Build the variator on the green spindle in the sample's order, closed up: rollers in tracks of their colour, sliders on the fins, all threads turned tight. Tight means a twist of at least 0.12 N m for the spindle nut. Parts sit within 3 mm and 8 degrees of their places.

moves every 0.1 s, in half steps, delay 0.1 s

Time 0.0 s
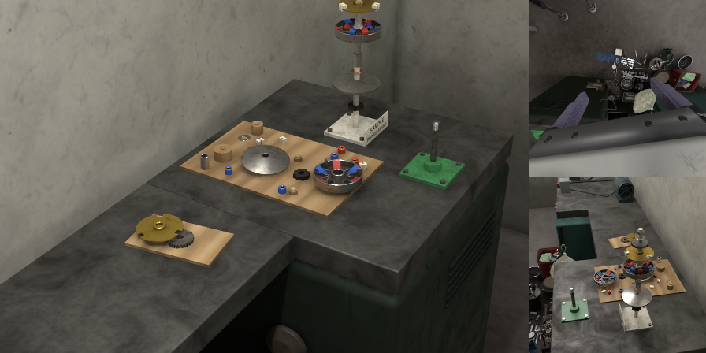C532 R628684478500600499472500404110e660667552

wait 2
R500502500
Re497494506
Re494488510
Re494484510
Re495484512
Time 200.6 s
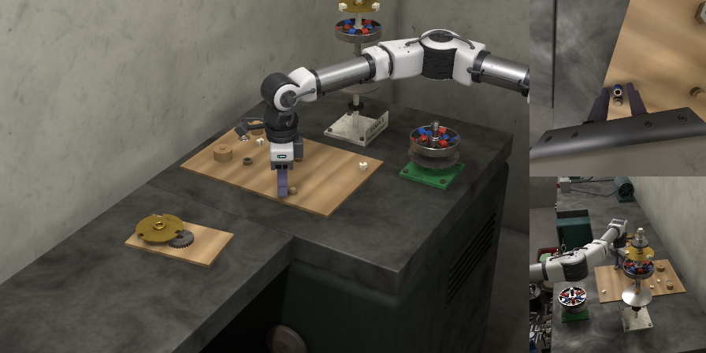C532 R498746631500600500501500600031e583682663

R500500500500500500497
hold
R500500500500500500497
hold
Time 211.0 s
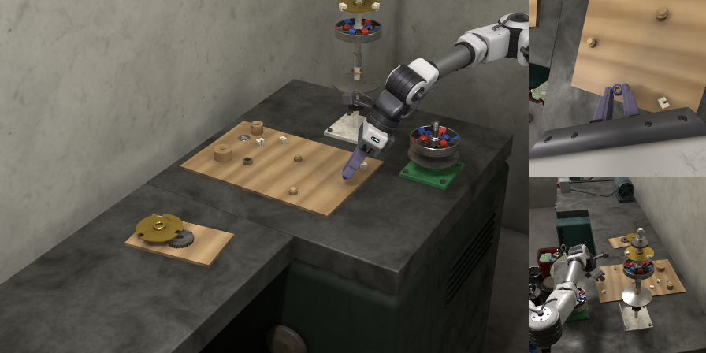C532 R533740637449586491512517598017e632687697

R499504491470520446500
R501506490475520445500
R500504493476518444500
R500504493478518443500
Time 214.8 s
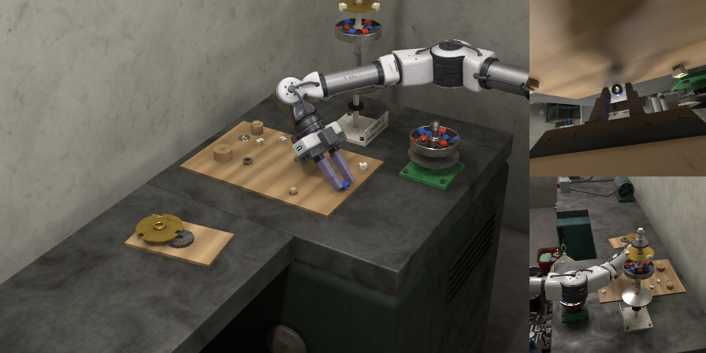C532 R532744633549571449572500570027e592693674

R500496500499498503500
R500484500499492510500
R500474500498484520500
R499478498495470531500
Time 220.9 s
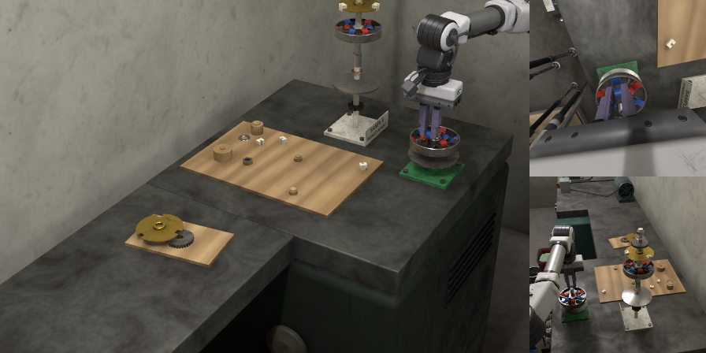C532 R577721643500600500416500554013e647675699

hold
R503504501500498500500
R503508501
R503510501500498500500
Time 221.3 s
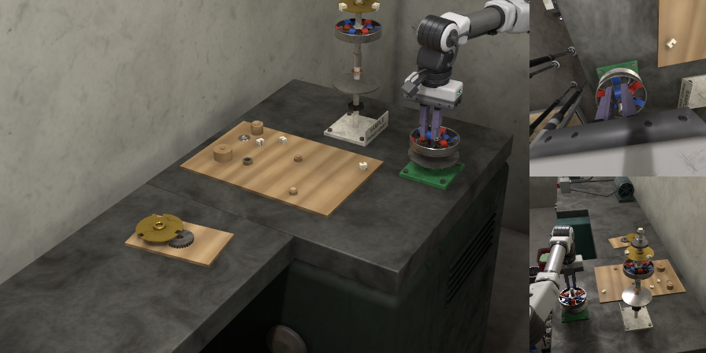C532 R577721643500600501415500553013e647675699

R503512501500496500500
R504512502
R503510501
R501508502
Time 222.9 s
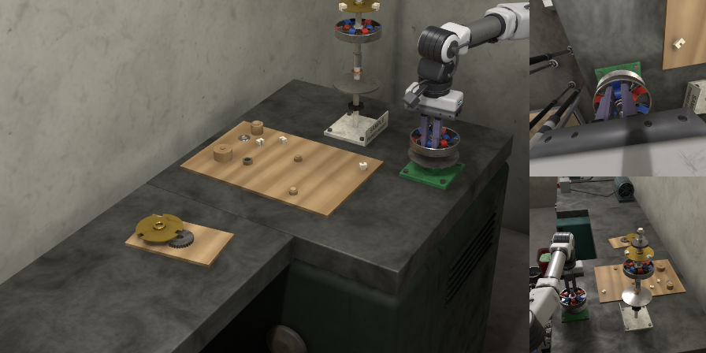C532 R578727644500600500414500551013e648679699

hold
hold
hold
R500500500500500500507
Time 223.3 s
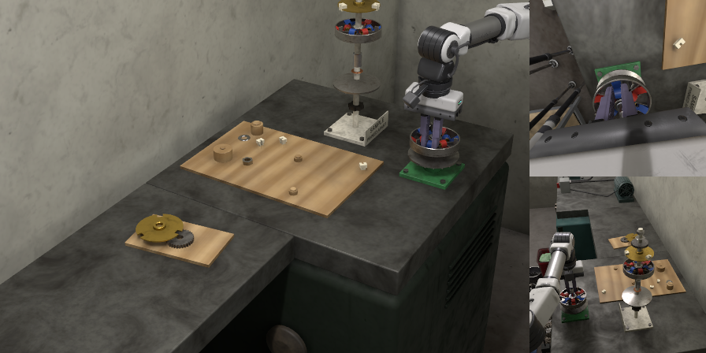C532 R578727644500600500414500551013e648679699

hold
hold
hold
R500494500
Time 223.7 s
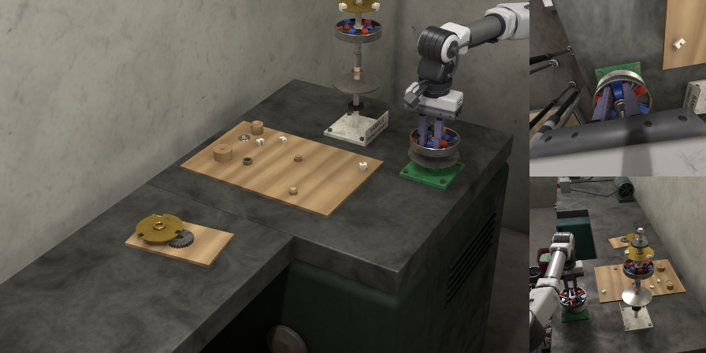C532 R578727644500600500414500551020e648679699

R500472500
R489454497501496502519
R453462491503482505500
R416480484507468508500
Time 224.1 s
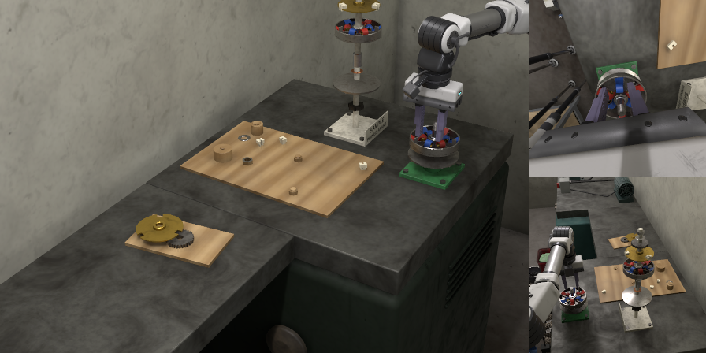C532 R577722644499600501414499550035e647676699

R397498479508462509500
R392508478508460509500
R390512479511458510500
R388512480512458509500
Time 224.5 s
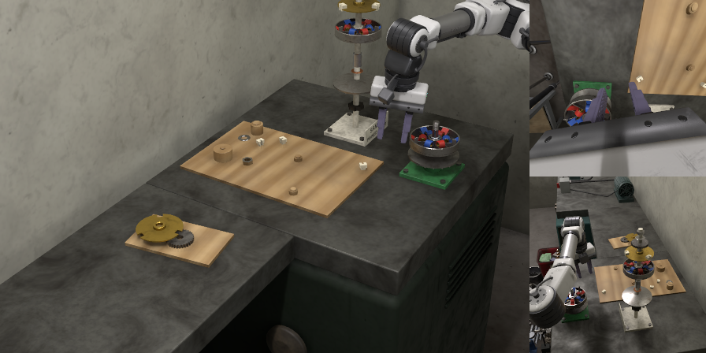C532 R557720640493600505404492526039e629674695

R387512478512458509500
R387512478513460511500
R388512480513460511500
R388510480514460508500
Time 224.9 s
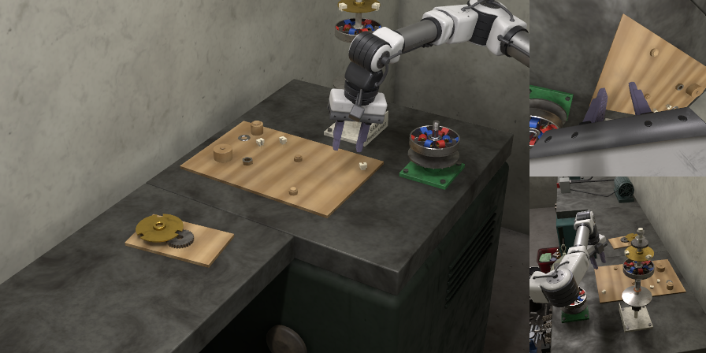C532 R529723634483598511402484490039e611674687

R387510478516458507500
R389512477518458508500
R390512479518460508500e435508441
R388512480517462506500e436510435
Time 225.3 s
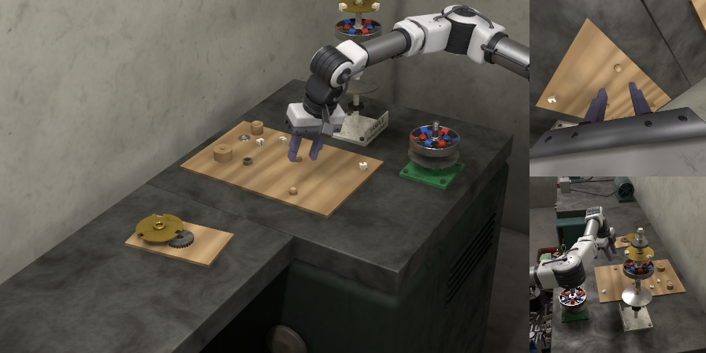C532 R505726630474595516410483459039e595673675

R388512480519462505500e437510428
R388512480521460504500
R387510478522460506500
R390510479522462506500
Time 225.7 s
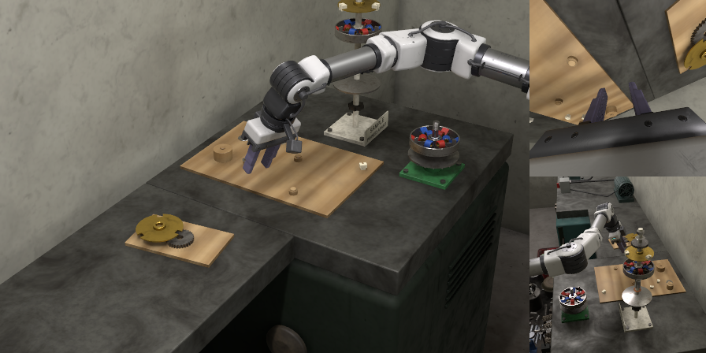C532 R481728625467592521427489433039e581676660

R398510481521466504500
R412510485518470503500
R437508488514478504500
R461506493508486502500
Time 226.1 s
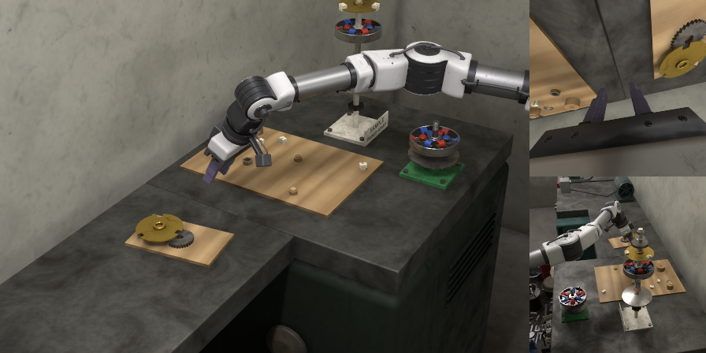C532 R461730621459588525445498416039e571679639

R480502498
hold
hold
hold
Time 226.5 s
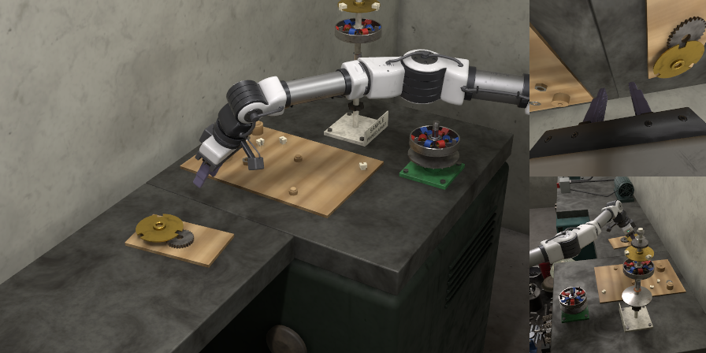C532 R457730621458587525449500414039e568680632

B505500503
B518502512
B534504522
R495510499502500499500 B544505528
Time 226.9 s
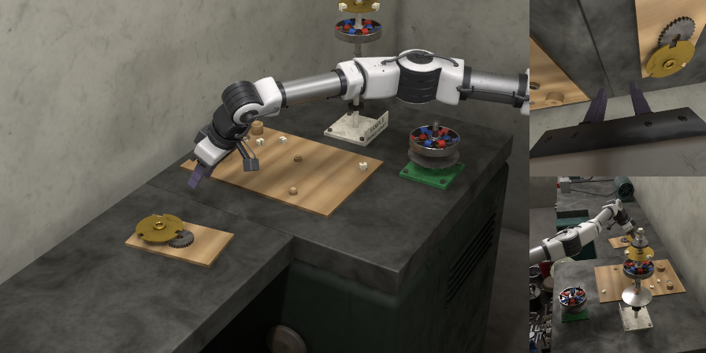C532 R454729618457587524450499413039e565680631

B545505529
B538504524
R503494501 B523502515
hold
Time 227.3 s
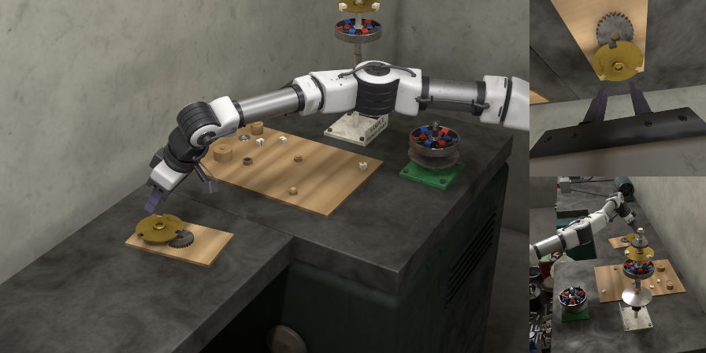C532 R434731599455587522457500410039e544680621

hold
hold
hold
hold
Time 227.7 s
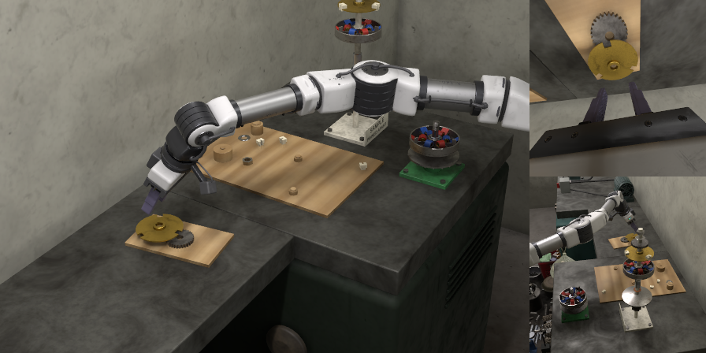C532 R433730597455587521458500409039e542680620

hold
hold
hold
hold
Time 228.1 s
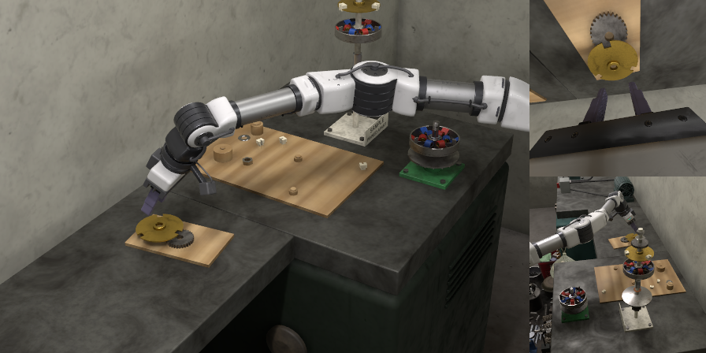C532 R433730597455587521458500409039e542680620

R504514500
R506526499501500497500
R506526499
R505518497
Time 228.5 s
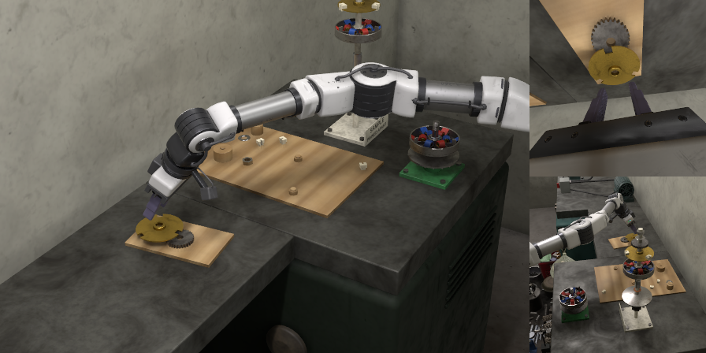C532 R433734597456587521458501409039e542681621

R503508501
R500502500
R499500498499500498500
hold
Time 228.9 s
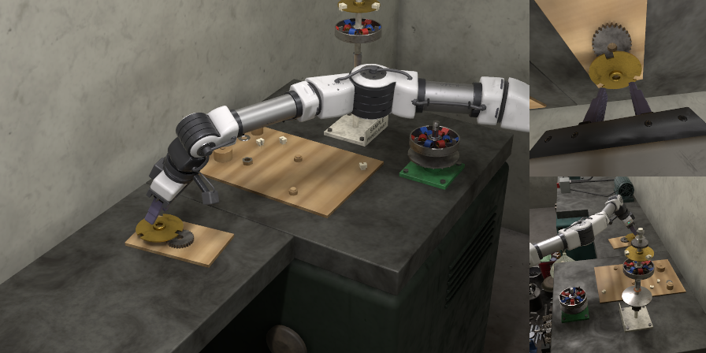C532 R434736597456587522458501409039e542682621

hold
R501512502
R502526503499500503500
R501530502
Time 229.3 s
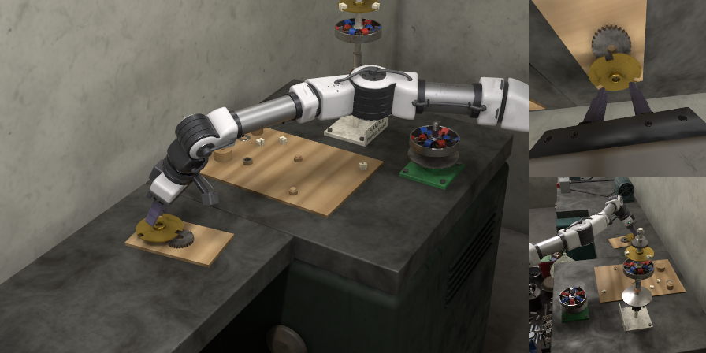C532 R434737597457588521458501409039e542683621

R500524500
hold
R500504500
R500500500500500500494
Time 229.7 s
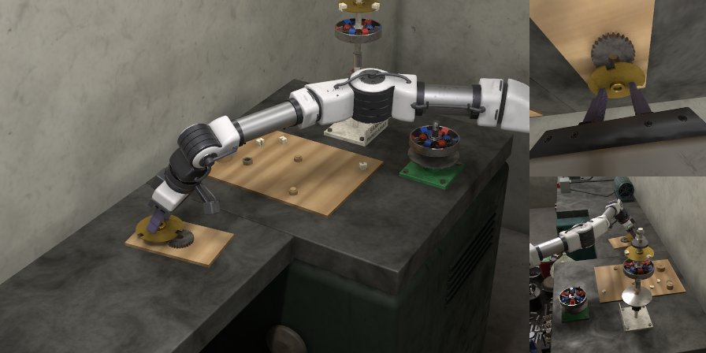C532 R434741597456587521458500409039e542685622

hold
hold
hold
R500500500500500500494
R500500500500500500494
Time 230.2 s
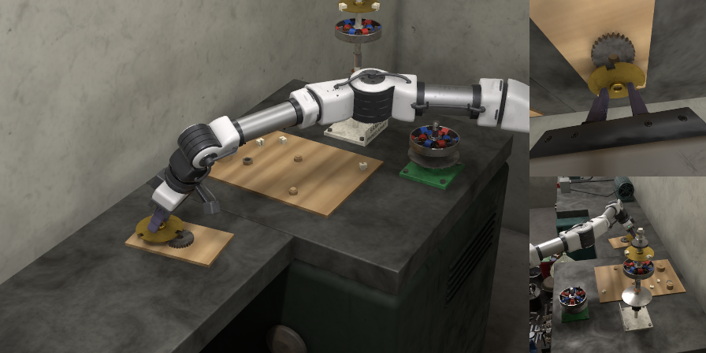C532 R434741597456587521458500409031e542685622

R500500500500500500494
R500500500500500500494
hold
hold
R500500500500500500494
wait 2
R512480505494510501500
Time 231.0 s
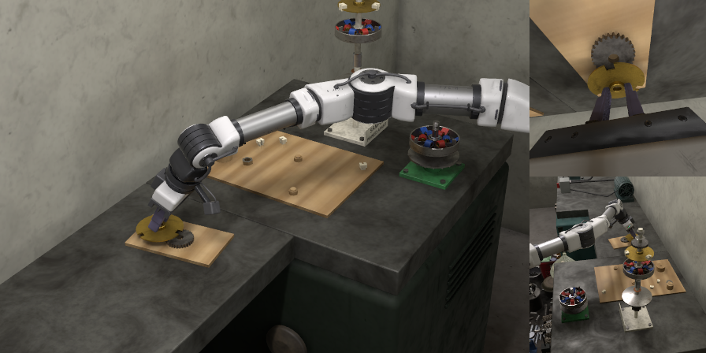C532 R434741597456587521458500409026e542685622

R524462509485524502500
R539460519474538504500
R552474521468548505500
R556482525465554504500
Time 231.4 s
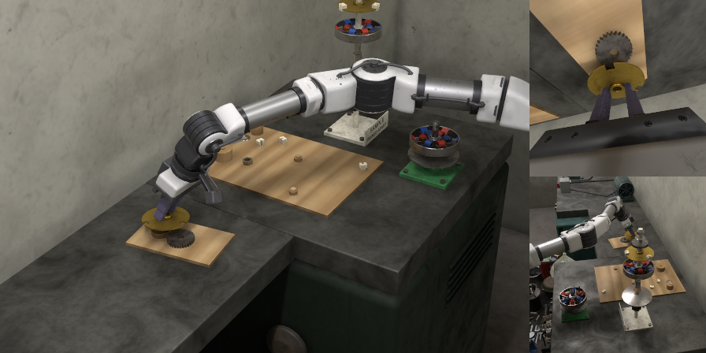C532 R439736599458589518444490418026e544682630

R555486523463554504500
R558488524464556502500
R558488524466558501500
R557486522467558499500
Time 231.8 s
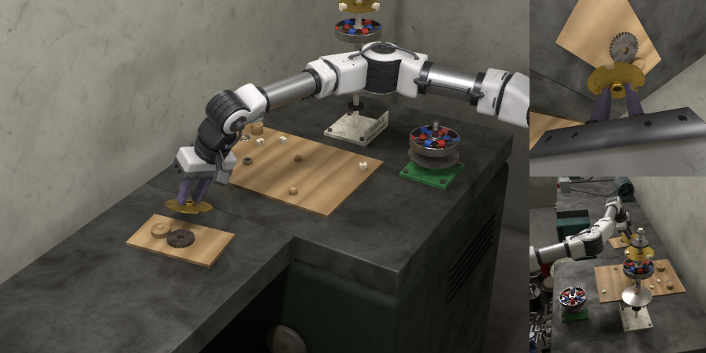C532 R451733604461591511417470452026e550680647

R557488522467556499500
R556488525467556499500e536518558
R556488525467558496500
R558488524466558494500
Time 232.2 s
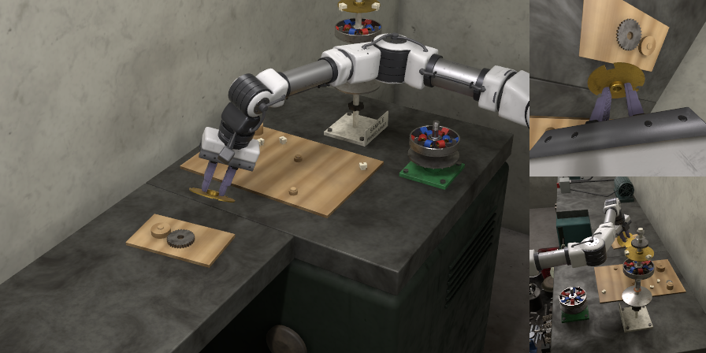C532 R462730608464593505407464493026e558682659

R557486522468558493500
R556486525470558492500
R555488523470558492500
R558488524472560491500
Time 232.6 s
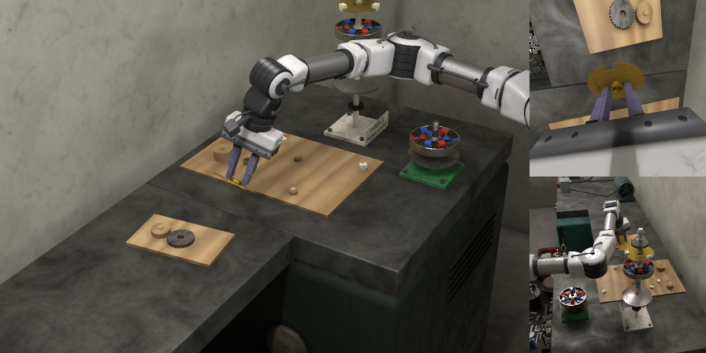C532 R476727614469595496416474547026e566685670

R558486524472560488500
R557486522472558488500
R555488523473558486500
R555488523473558486500
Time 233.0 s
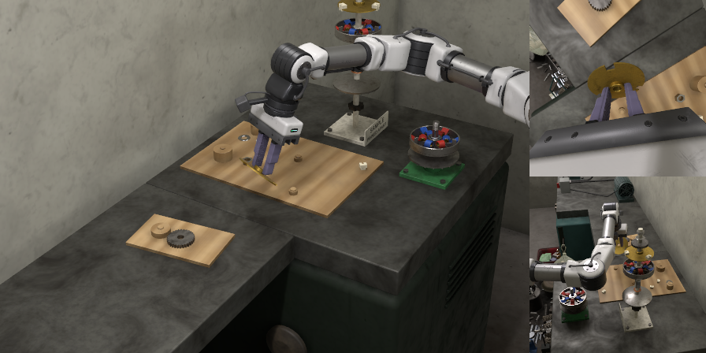C532 R489724619472595489444494583026e576687678

R557486522475558485500
R558486524474558483500
R556486525475560482500e546516526
R555488523477560481500
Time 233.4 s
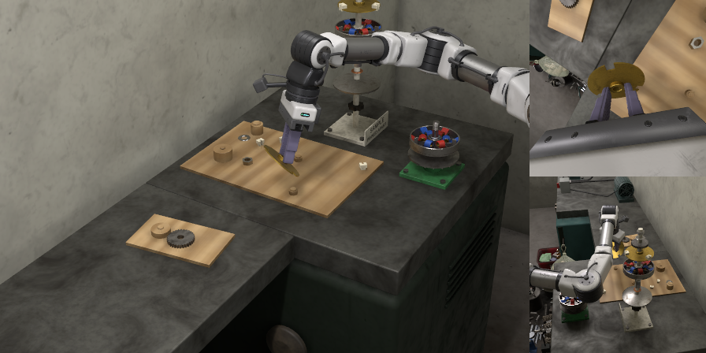C532 R501721624477595481486516598026e586690685

R557486522477558481500
R557484522476558479500
R558486524478558478500
R556488525479558475500
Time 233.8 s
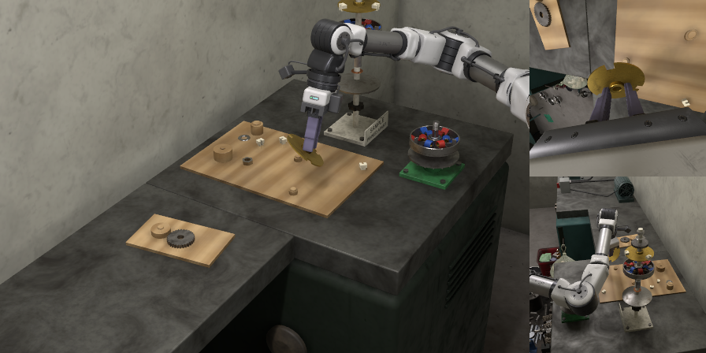C532 R514718629480594473532532589026e597693690

R555486523480556474500
R557486522480556474500
R557486522482558473500e558504515
R557486522481556472500
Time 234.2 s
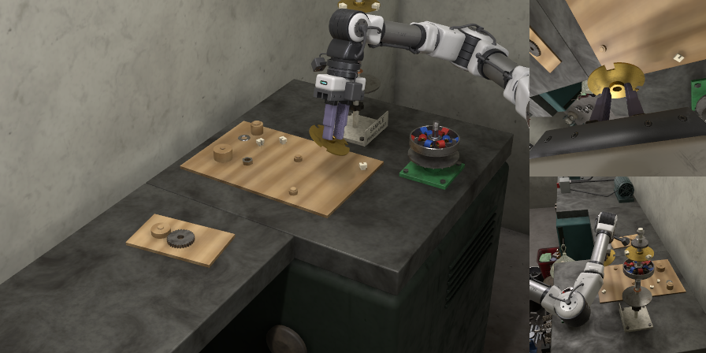C532 R526715634485593466572534561026e609693694

R555486523483556471500
R556486525482556469500
R555484523484554470500
R552486521485548471500
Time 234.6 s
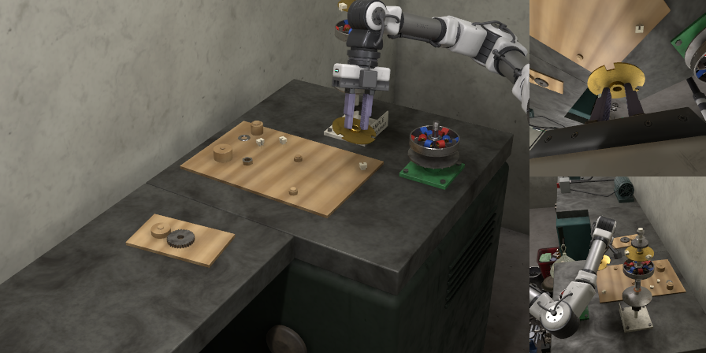C532 R539712639489591459596520520026e622692697

R544488516487542475500
R530492512492530482500
R518496508496518489500
R509498504499508494500
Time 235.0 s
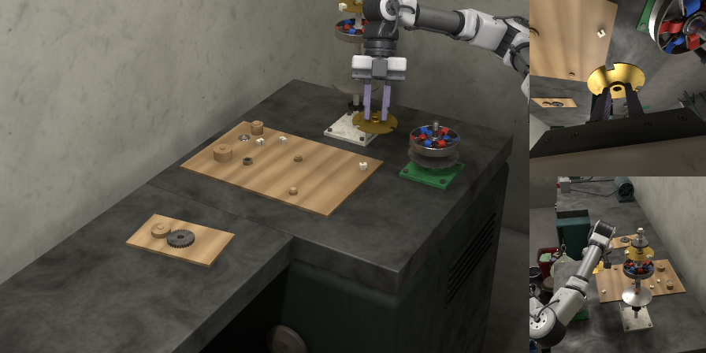C532 R548710643492588454599503488026e633690697

R501498502499502498500
hold
hold
B499500500
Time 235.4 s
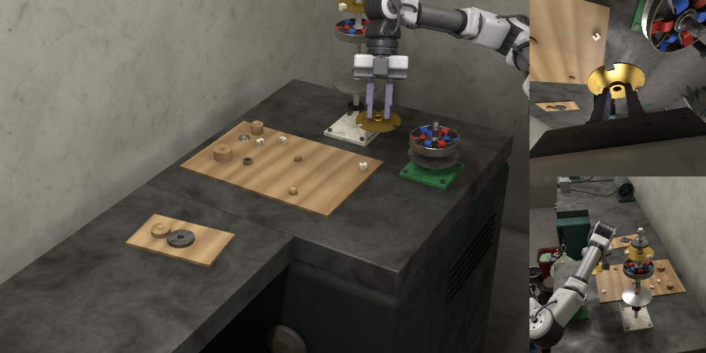C532 R549710643493588453599500484026e634689697

B490499500
B475496500
B463494500
B460494500
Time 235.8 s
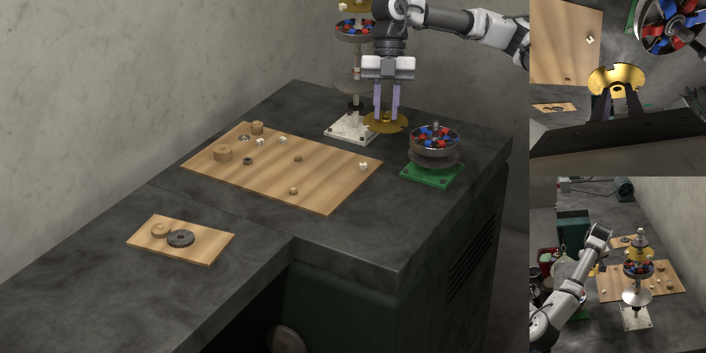C532 R555710643493588453599500484026e638689697

B467495500
R497502499 B483498500
hold
hold
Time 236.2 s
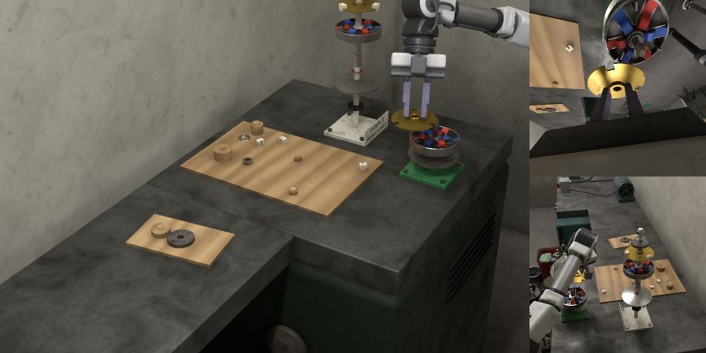C532 R568709643492588453599501484026e653689697

hold
hold
hold
hold
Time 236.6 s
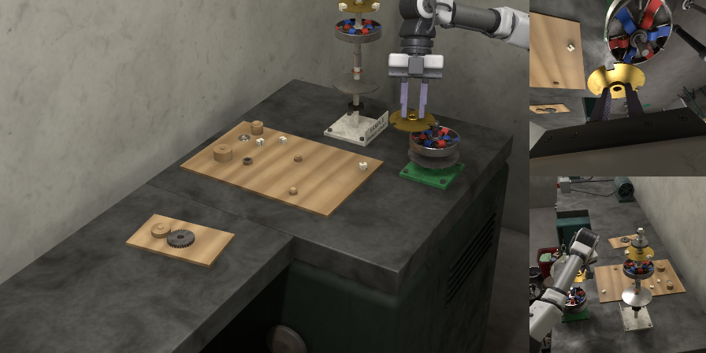C532 R567709643492588453599500484026e652689697

hold
R500500500
R500510500
R500518500
R500514500
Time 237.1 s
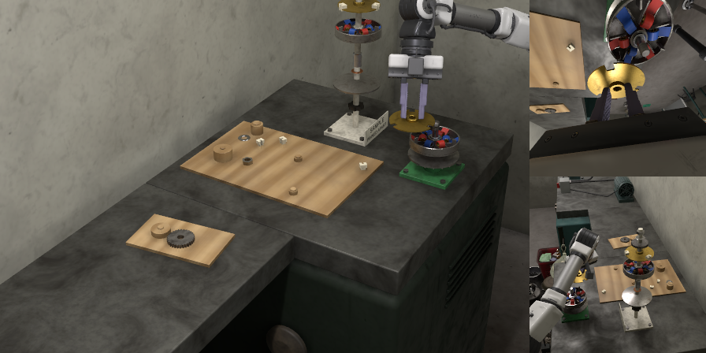C532 R567710643492588453599500484026e652690697

hold
hold
hold
R517500509
